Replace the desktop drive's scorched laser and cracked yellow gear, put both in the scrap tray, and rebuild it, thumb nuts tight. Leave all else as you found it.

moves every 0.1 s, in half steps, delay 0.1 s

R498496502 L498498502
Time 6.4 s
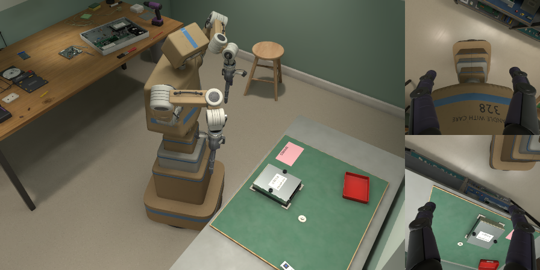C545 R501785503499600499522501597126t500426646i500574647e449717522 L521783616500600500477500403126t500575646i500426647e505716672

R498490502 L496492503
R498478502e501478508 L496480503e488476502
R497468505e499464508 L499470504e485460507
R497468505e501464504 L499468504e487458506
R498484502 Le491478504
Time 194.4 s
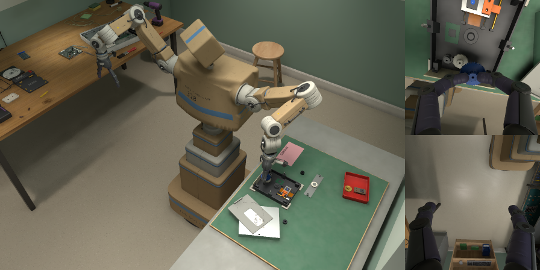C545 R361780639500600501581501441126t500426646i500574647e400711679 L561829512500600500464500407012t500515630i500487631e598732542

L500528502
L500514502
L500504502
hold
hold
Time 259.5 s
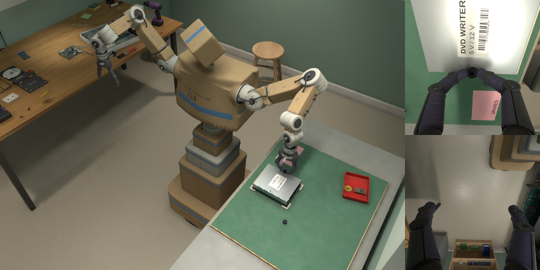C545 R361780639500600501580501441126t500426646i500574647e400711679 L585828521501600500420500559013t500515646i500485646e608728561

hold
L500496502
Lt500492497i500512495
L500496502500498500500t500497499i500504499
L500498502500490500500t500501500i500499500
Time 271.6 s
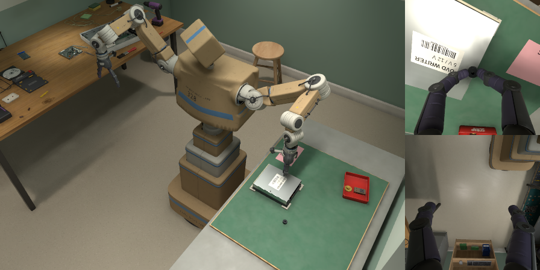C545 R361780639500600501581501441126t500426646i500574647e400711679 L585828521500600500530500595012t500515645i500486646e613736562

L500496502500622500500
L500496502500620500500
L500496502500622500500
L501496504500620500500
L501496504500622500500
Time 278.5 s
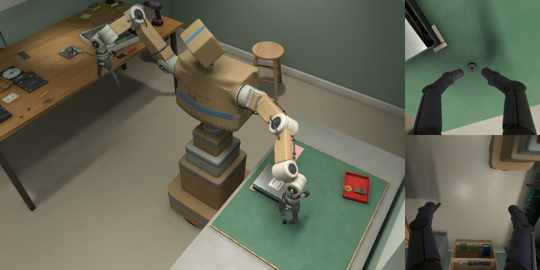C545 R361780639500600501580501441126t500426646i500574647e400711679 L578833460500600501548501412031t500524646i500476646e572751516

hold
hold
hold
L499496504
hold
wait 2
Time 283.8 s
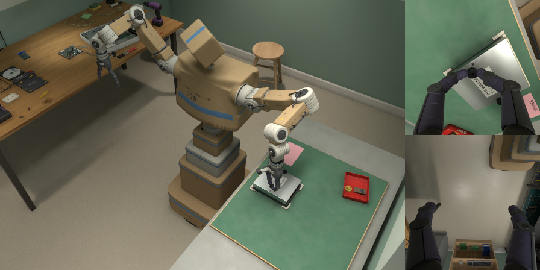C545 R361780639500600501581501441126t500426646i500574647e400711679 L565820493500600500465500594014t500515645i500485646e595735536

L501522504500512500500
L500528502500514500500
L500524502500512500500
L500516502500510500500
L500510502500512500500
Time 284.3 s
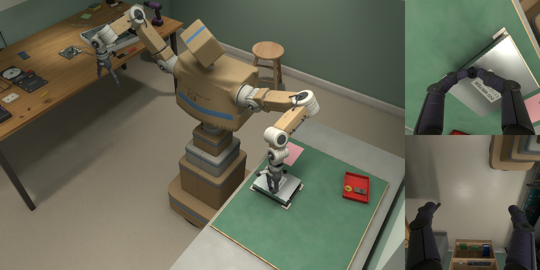C545 R361780639500600501581501441126t500426646i500574647e400711679 L565826494500600500474500597014t500515645i500485646e595737535

L500506502498530500500
L501502504498552502500
L501500504500582502500
L502498502500604500500
L500498502500618500500
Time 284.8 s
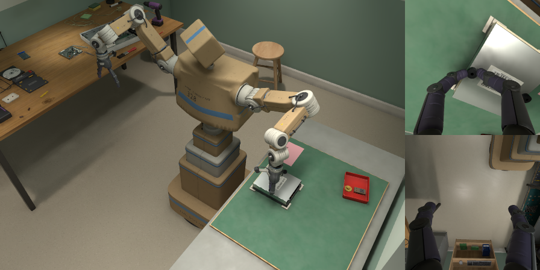C545 R361780639500600501580501441126t500426646i500574647e400711679 L565827494500600500519500598014t500515645i500485646e595737535

L500496502500620500500
L502498502500620500500
L502498502500622500500
L500496502498622500500e480476502
L500498502498622500500
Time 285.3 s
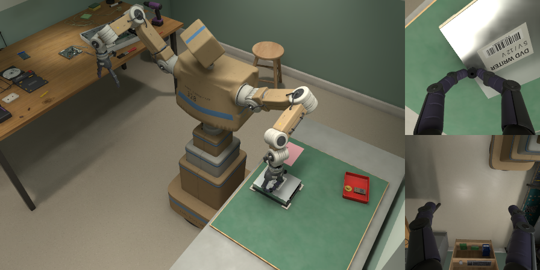C545 R361780639500600501580501441126t500426646i500574647e400711679 L565827493500600501595500531014t500515645i500485646e592733535

L500498502500620500500
L502496502500620500500
L502496502500620500500
L500498502498622500500
L500498502498622500500
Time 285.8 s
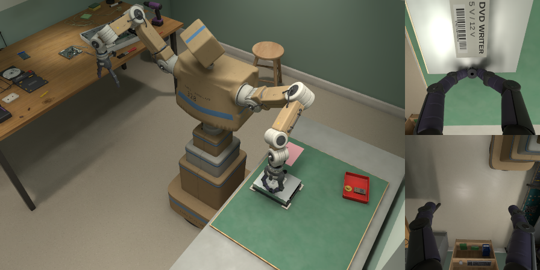C545 R361780639500600501580501441126t500426646i500574647e400711679 L565827493500600500573500432014t500515645i500485646e588728536

L500496502500620500500
L500496502500620500500e486492499
L500498502500622500500e495502497
L500498502498620500500e500502498
L500498502498620500500e496498499
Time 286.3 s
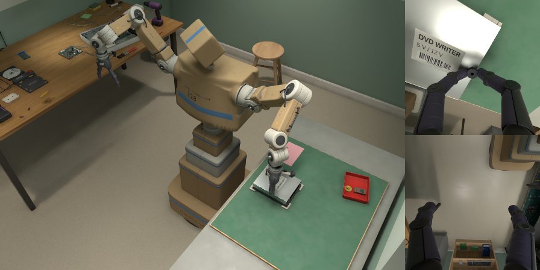C545 R361780639500600501581501441126t500426646i500574647e400711679 L565828493500600501476501403014t500515645i500485646e585725536

L500496502498622500500e498500498
L500498502500622500500e497502496
L500498502500618500500e499502496
L500498502500622500500e498500498
L500498502498622500500e500502498
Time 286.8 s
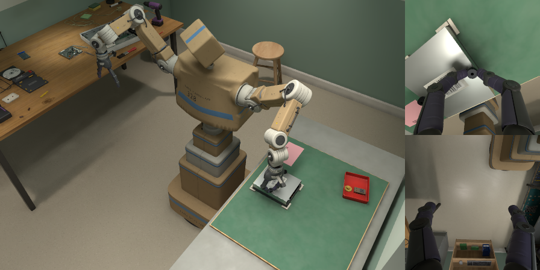C545 R361780639500600501580501441126t500426646i500574647e400711679 L565828493500600500404500473014t500515645i500485646e585725536

L501498504500622500500
L501498504500620500500
L500498502500612500500
L500496502500574500500
hold
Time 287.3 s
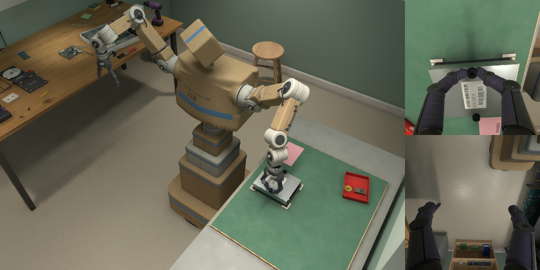C545 R361780639500600501580501441126t500426646i500574647e400711679 L565828493500600500427500568014t500515645i500485646e582723537

hold
hold
Lt500495498i500507498
L503494504500490500500t500499500i500501500
L503494504500456500500t500502500i500498500
L502496502500420500500t500503500i500497500
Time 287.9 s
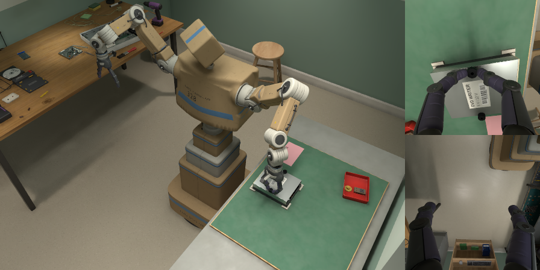C545 R361780639500600501580501441126t500426646i500574647e400711679 L565827494500600500426500568016t500516646i500484646e581722537

L500496502498396500500
L500496502498382500500
L500498502500378500500
L500498502500380500500t500501500
L500498502500380500500t500502500i500499500
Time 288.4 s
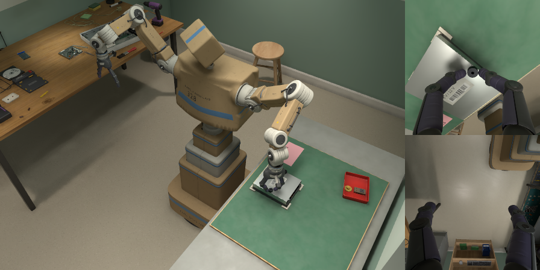C545 R361780639500600501580501441126t500426646i500574647e400711679 L565827493500600500402500478021t500519646i500481646e586726537

L500498502500380500500
L500498502500380500500i500499500
L500498502500380500500
L500498502500378500500
L500496502500378500500
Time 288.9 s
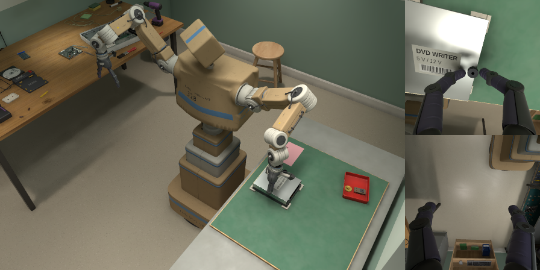C545 R361780639500600501581501441126t500426646i500574647e400711679 L565827493500600500472500404024t500520646i500480646e591731536

L500496502500380500500
L500498502500378500500
L500498502500380500500
L500498502500378500500
L500496502500380500500
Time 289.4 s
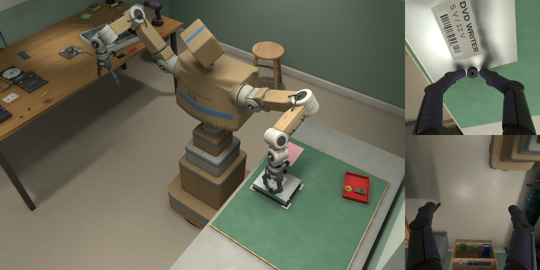C545 R361780639500600501580501441126t500426646i500574647e400711679 L565827493500600500563500422024t500520646i500480646e595736535

L501496504500382500500
L501498504500380500500e497502496
L500498502500378500500
L500496502500376500500
L500498502500376502500e498500498
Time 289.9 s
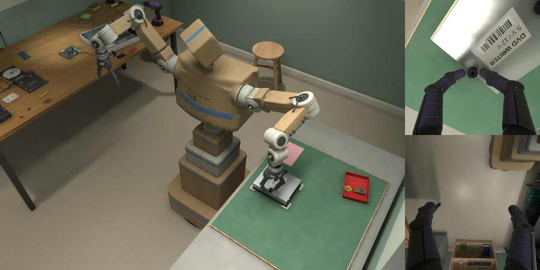C545 R361780639500600501580501441126t500426646i500574647e400711679 L565827493500600500596500528024t500520646i500480646e596738534

L500498502500380502500
L500496502500380500500e494494499
L500496502500378500500e496496499
L500496502500380500500
L501498504500388500500
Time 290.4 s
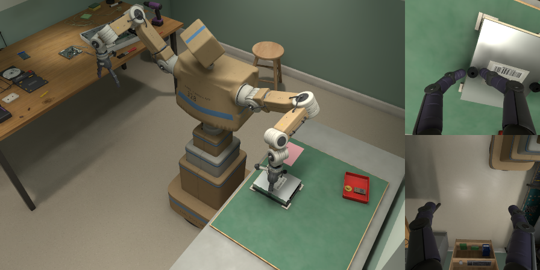C545 R361780639500600501580501441126t500426646i500574647e400711679 L565827493500600500522500598024t500520646i500480646e596738534

L503498504500400500500
L503498504500436500500
hold
hold
hold
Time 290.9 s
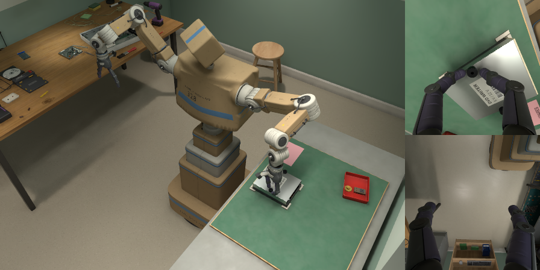C545 R361780639500600501580501441126t500426646i500574647e400711679 L565827493500600500465500594024t500520646i500480646e597741534

L500498502500502500500t500496500i500504500
L500498502500504500500
L500496502500506500500t500496500i500504500
L500496502500512500500t500496500i500505500
L500496502500544500500t500499499i500502499
L501498504500580500500t500495498i500508497
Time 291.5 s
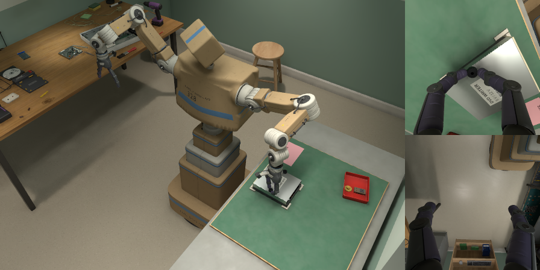C545 R361780639500600501580501441126t500426646i500574647e400711679 L565827493500600500472500596016t500516646i500484647e597741534

L501498504498606500500t500491496i500513494
L500496502498616500500t500490497i500515494
L500496502500620500500t500491497i500516494
L500496502500620500500
L500496502500620500500e482476503
